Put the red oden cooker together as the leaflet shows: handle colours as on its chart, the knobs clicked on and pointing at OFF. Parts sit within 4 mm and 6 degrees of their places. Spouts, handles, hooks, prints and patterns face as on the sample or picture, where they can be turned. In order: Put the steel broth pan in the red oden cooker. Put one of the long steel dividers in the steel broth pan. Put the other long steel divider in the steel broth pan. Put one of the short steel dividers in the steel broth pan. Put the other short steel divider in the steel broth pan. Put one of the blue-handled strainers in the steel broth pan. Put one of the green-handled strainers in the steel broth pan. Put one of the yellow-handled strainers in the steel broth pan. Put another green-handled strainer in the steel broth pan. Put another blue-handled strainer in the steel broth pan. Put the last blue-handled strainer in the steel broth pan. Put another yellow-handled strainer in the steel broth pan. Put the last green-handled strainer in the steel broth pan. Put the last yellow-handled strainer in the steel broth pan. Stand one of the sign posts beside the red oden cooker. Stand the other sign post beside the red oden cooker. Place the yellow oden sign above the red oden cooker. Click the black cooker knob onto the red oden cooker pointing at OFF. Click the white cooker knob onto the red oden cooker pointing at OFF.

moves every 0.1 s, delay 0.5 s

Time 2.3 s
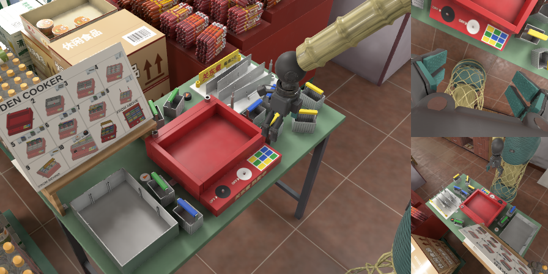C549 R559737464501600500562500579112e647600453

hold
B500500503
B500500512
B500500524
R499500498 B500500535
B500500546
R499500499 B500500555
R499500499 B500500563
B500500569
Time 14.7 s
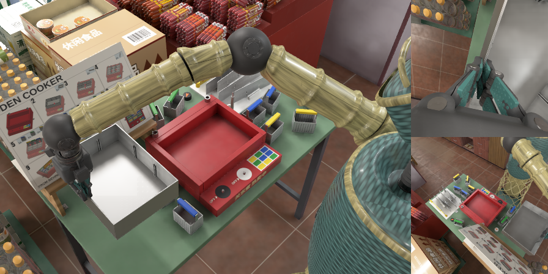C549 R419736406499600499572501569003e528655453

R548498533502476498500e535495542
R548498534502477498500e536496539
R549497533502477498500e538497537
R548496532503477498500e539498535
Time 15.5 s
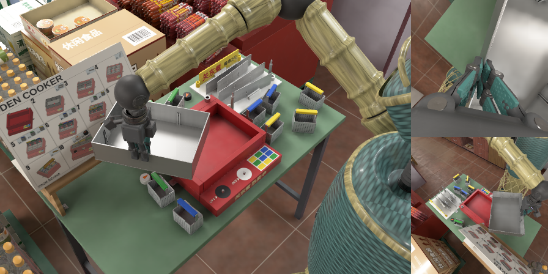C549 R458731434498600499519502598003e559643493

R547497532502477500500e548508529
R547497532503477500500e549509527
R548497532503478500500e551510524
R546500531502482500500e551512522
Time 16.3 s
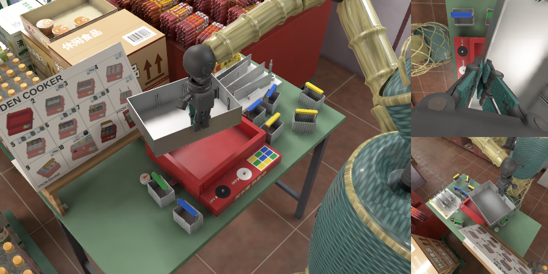C549 R500729462500600499447501585003e600650525

R507550504e498522509
R502551501e490520507
R500546500e489517505
R500533499
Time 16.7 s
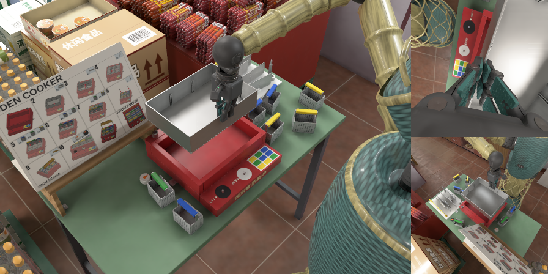C549 R518734475500600499430501571003e621658534

R500520498
R500508499502500502500
hold
R499497499
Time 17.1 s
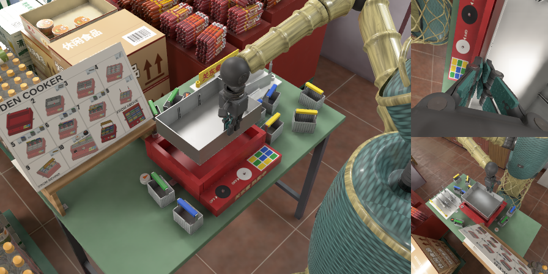C549 R523755478501600499430501571003e621667539

R499497499503500502500
R500497499503500503500
hold
hold
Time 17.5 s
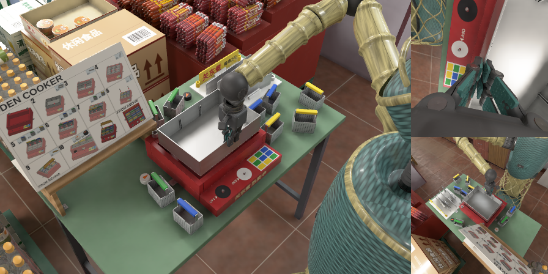C549 R523767478501600499430502571003e618672540

hold
R499498500503500502500
hold
hold
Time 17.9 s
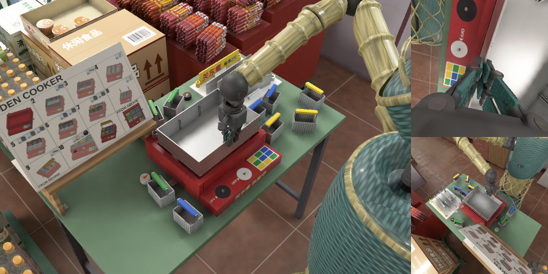C549 R523767478501600500430500571003e618671539

hold
hold
R500501499502500503500
R500504498503500504500
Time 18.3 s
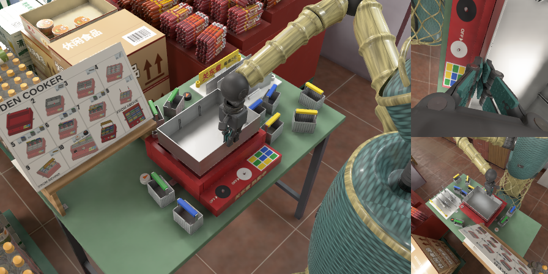C549 R523767478500600501430500571003e618671539

R500505499
R500505500e498505501
R500505499e499506502
R500504499e499504501
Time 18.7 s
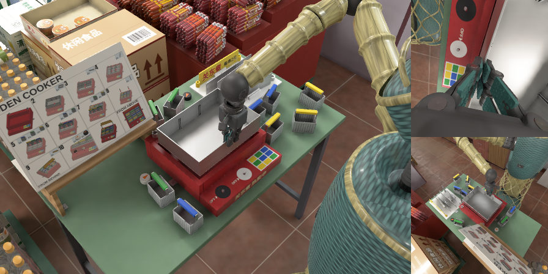C549 R523767478500600501430499571003e618671539

Re500501500
R500498500
hold
hold
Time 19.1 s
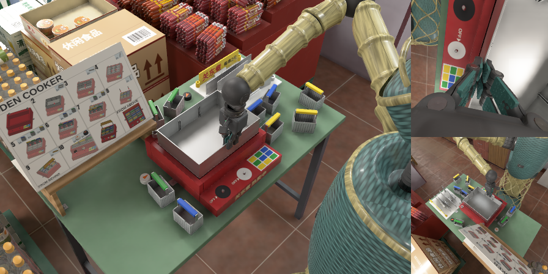C549 R523770478498600502430497571003e618673540

hold
hold
R500496499
hold
hold
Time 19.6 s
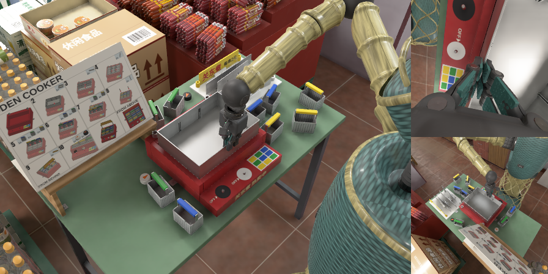C549 R523772478498600502430498571003e617674541

hold
R500506499
R500515499
R500519500
R499517500
R500512499
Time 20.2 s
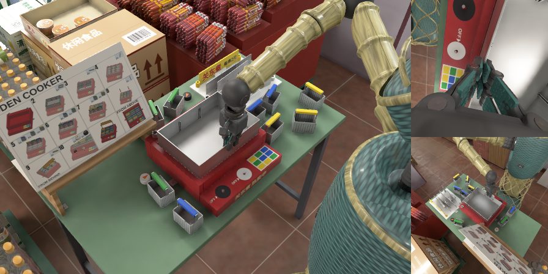C549 R523772478498600502430498571003e618674540

R500507499502500501500
R500502500
hold
hold
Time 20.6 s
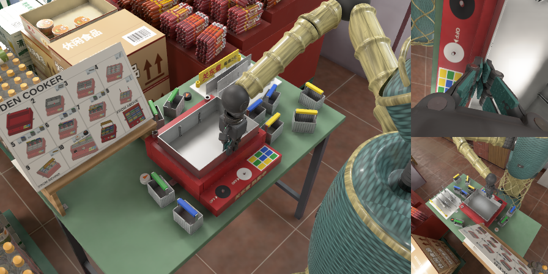C549 R523779478498600502430498571003e615676541

hold
R500499500500500500515
hold
hold
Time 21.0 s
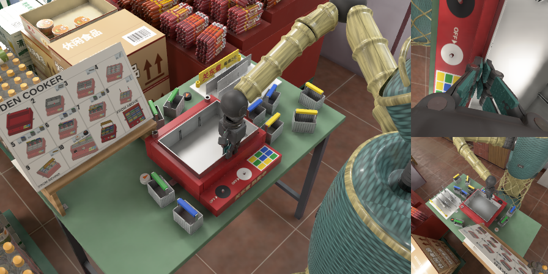C549 R523783478499600501430498571003e613678541

hold
R500493500
R500480501e509493500
R502470509500500500497e519491501
R504469523e528492502
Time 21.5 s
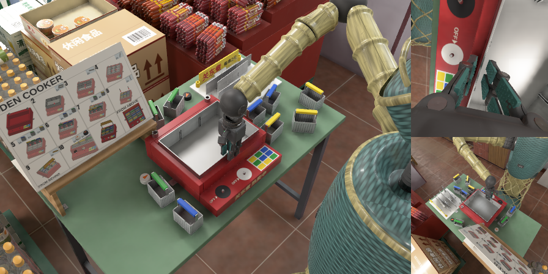C549 R523782478500600501430499571021e613678541

R506477539e534498504
R508490554e540507507
R510499561e539512507
R510502563e535512505
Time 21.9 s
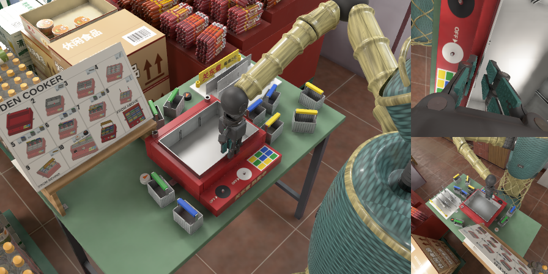C549 R523779478499600501430498571021e615677541

R510502562e533512504
R509502562e528512503
R510502563e523512502
R510502564
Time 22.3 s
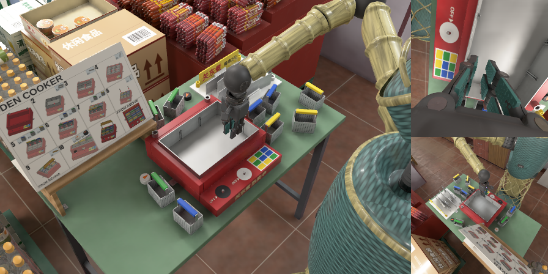C549 R525769494499600501430499571018e630676543

R510503563
R509502563e511508501
R509501563e508509501
R510502563e504507501
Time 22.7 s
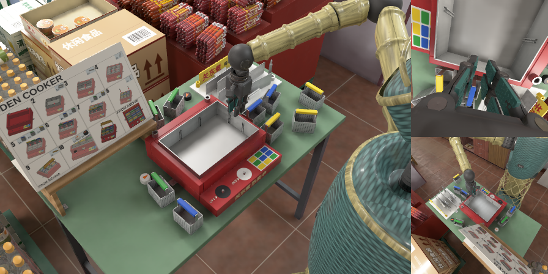C549 R530770521499600500430499571018e644682544

R510503563e499508502
R509503562501501499500e495506502
R508510556e492507502
R506522545501500500500e490511503
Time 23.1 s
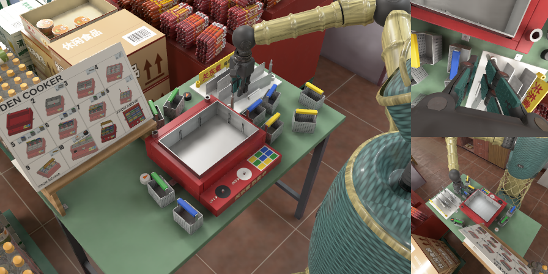C549 R534771549499600500430499571018e652686545

R504529531
R501528515
R499520504
R499509499
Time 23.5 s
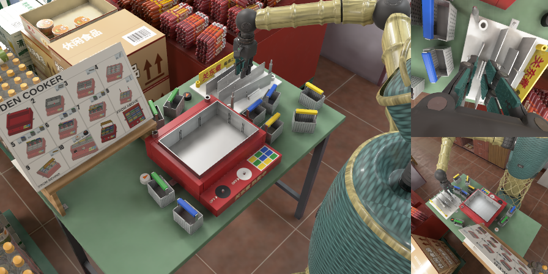C549 R539772577500600499430500572018e652689545

hold
hold
hold
R498510498
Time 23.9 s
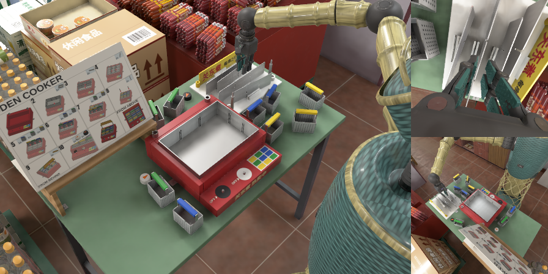C549 R541783592500600499430501572018e648694547

R498520496
R499524497e496511502
R500521499
R500512499
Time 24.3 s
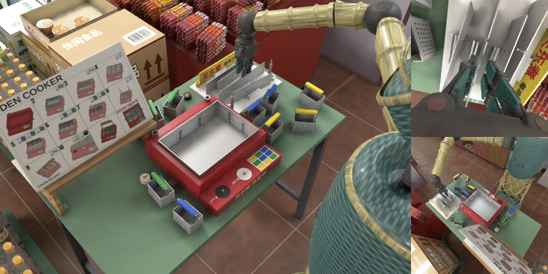C549 R541785592500600500430500572018e648694547

R500503499
hold
R500499499500500500482
hold
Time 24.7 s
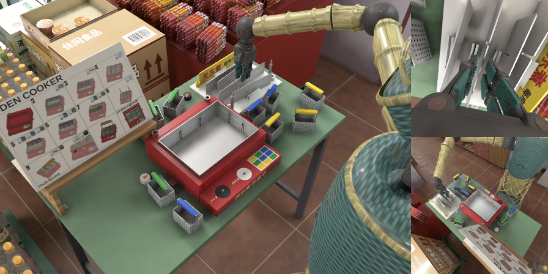C549 R541792591500600500430500572018e646697547

hold
hold
hold
hold
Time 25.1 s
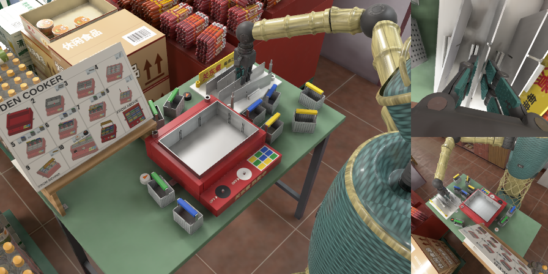C549 R541796591500600500430500572018e646698548

R499486499
R499472499
R499455498e509486497
R499446496e508484497
R494445487e506481496
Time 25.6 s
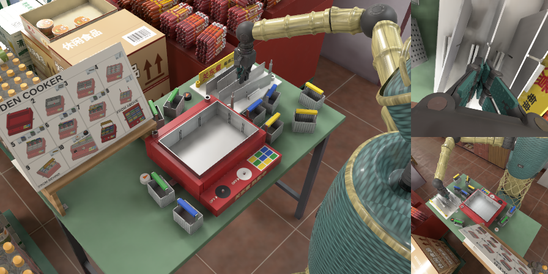C549 R541796591500600500430500572002e646698548

R488452476e502481496
R481466462e496484497
R476479451e491487498
R474491446e486491499
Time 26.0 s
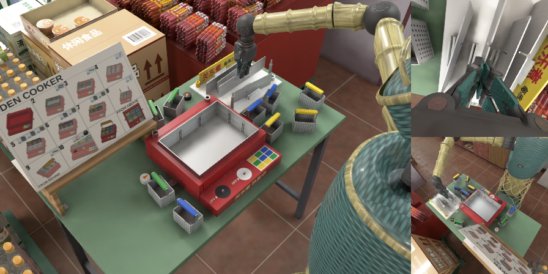C549 R541785591499600500430500572002e648694547

R473496445
R473498444
R473498443e477491498
R473498443499499500500e475493498
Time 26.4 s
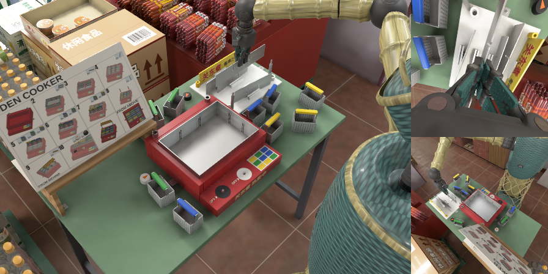C549 R536765581499600500430499572002e649687545

R473498444e472491497
R473498445e470490496
R473499444e467490494
R473498444e465490493
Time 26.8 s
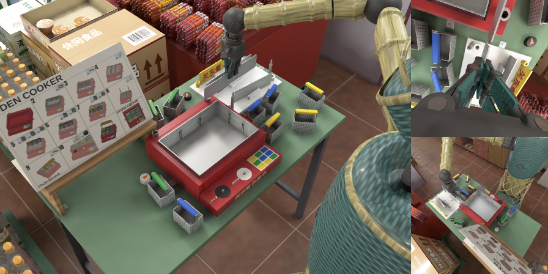C549 R525763558500600501430499572002e642682544

R474498445e464491492
R476499451e466492491
R479501457e471494492
R487506472
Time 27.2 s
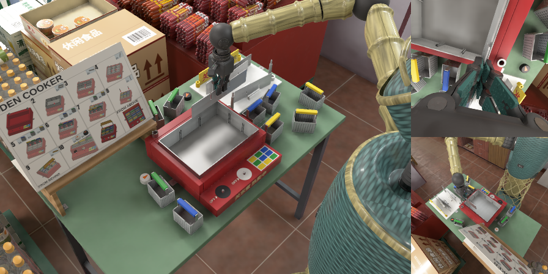C549 R513762534500600500430500571002e630678543

R494511486
R498509495
hold
hold
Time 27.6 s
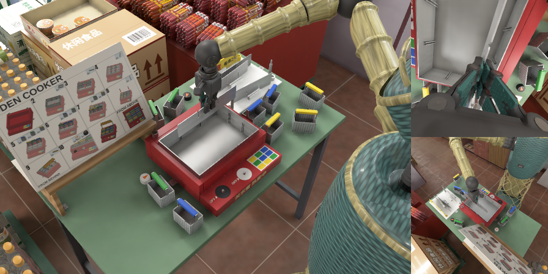C549 R502762510500600501430500571002e614673539

hold
hold
hold
hold
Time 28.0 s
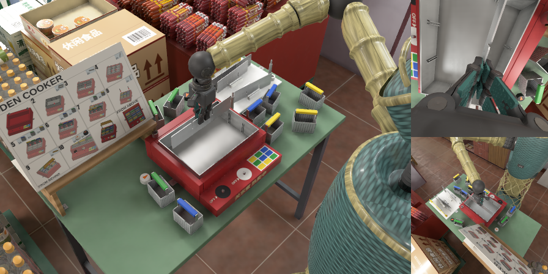C549 R498765502500600500430500571002e607673538

R500505500
R499511501
R499516501
R500517500e496509502
R500514499e497509502
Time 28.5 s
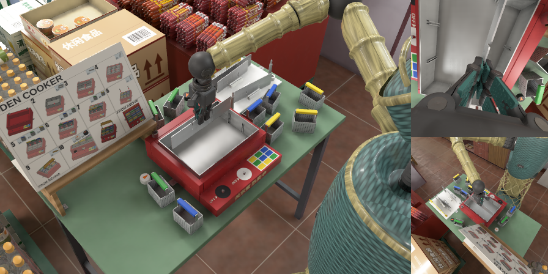C549 R498766502500600500430500571002e607673538

R500511499
R500514499
R500519500
R500521500
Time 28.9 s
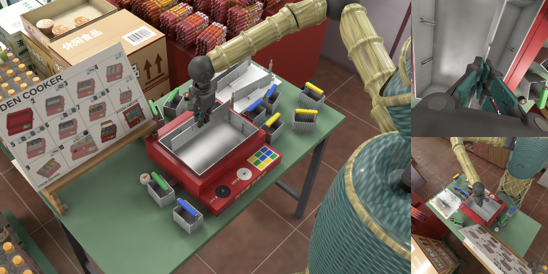C549 R498771503500600500430500571002e606675538

R500520499e495512502
R500516499
R500510500
R500504499
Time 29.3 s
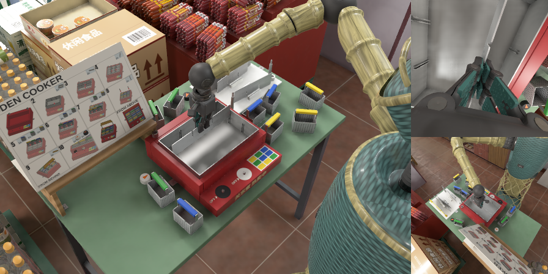C549 R498778503500600500430500571002e605678539

hold
hold
hold
R500501500500500499510
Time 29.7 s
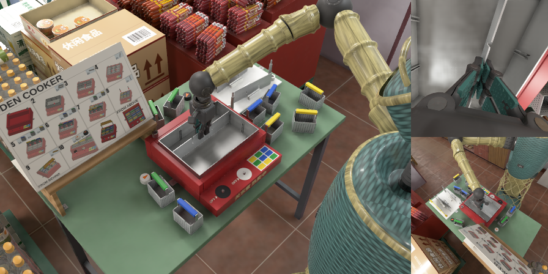C549 R498786503500600500430500571002e603682539

R500501500500500499509
R500501500500500500500
hold
R500492500
R500478499
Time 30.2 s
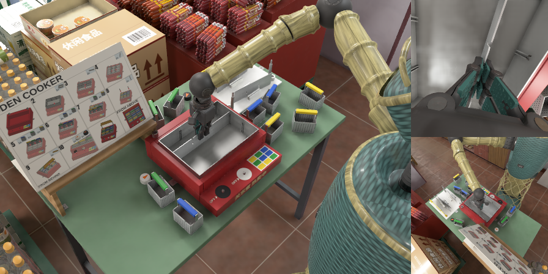C549 R498786503500600500430500571002e602683539

R501464504e511486499
R503455512e518484500
R508461526500500500495e523488502
R511476542e528498506
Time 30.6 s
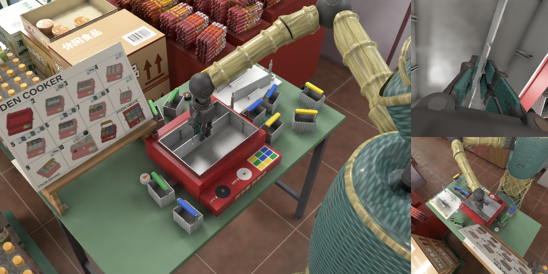C549 R498787503500600500430500571015e602683539

R514494554e528506508
R516506559e526511508
R517511561e523512507
R517512561e521515507
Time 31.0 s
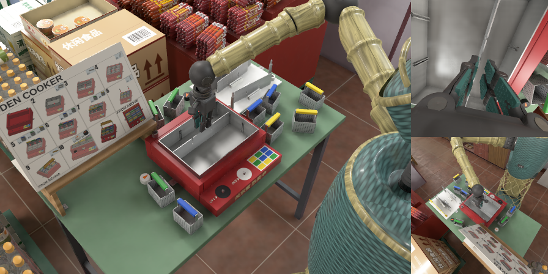C549 R499773505500600500430500571015e607677539

R517512561e518514506
R517513561501499500500e515513505
R517513560e512513504
R516512560e508514504
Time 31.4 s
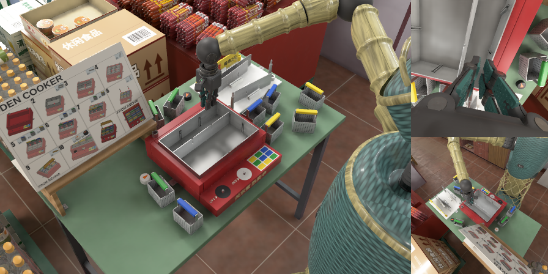C549 R504768527500600499430500571010e619679542

R516512560e507513503
R516512561e501513503
R516512559e499513502
R516511558502499500500e496513502
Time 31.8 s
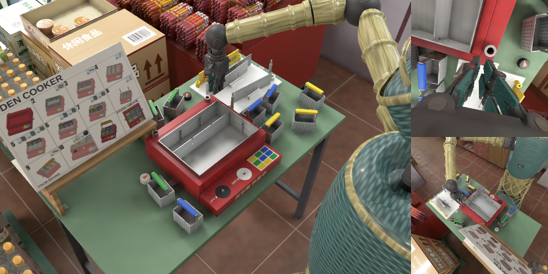C549 R512773554500600499429501571010e628685545

R514510550e493512502
R509507536e494509501
R504504521
R501501508
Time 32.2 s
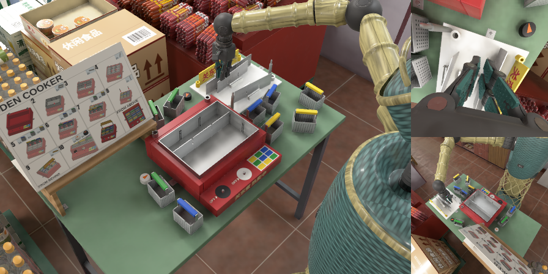C549 R519779581500600499429501570010e630691546

hold
hold
R499499499
hold
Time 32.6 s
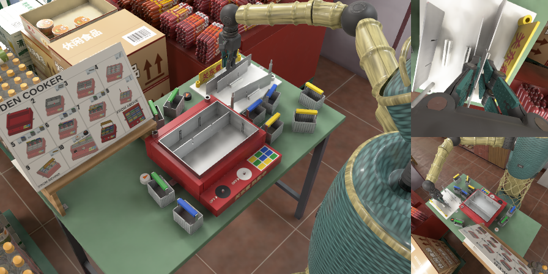C549 R526783602500600499428501570010e628696547

R499503499
R499510498
R499515498
R499516499
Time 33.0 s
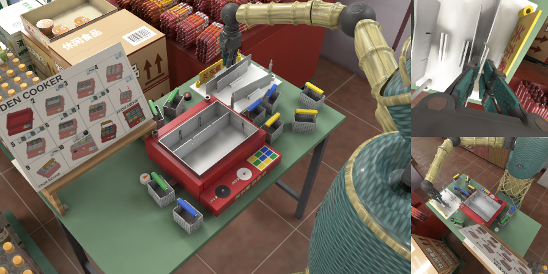C549 R526784604500600500428500570010e628697547

R500515500
R500514499
R500510499
R500505499
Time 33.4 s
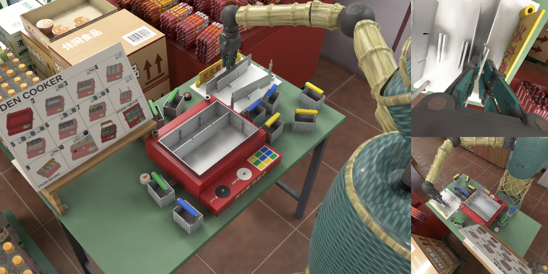C549 R526787604500600500428500570010e627697547

hold
hold
R500499499500500500490
hold
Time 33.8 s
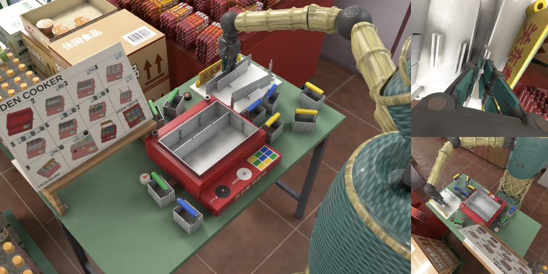C549 R526793604500600500428500570010e625700547

hold
hold
hold
hold
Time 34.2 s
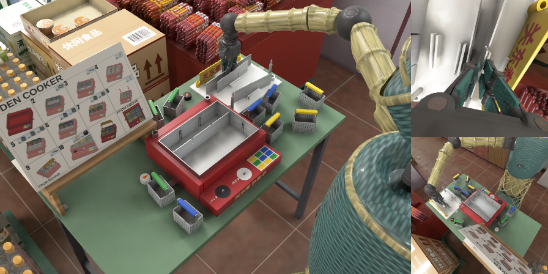C549 R526794604500600500428500570010e625700547

R500486500e503497500
R500470499e506491500
R499453498e508482498
R498443495e508477497
R497444484e510477497
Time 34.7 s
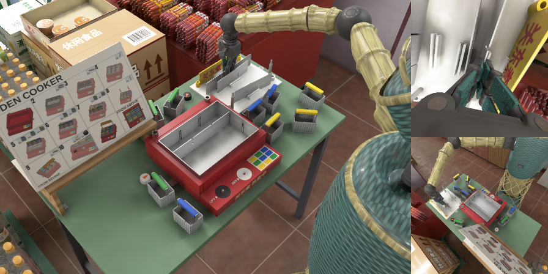C549 R526794604500600500429500570002e625700547

R495452470
R494468455
R492483444
R491493438e510491498
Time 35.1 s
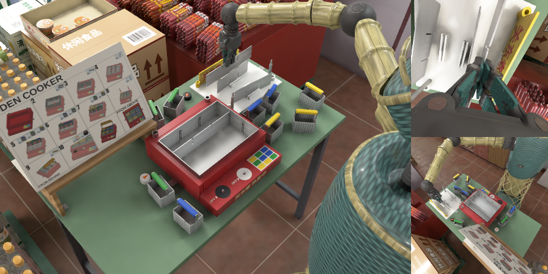C549 R526780604500600500429499570002e628696547

R490497437e506495499
R491498437498501500500e504492498
R491498436e499491498
R490499436e495493498
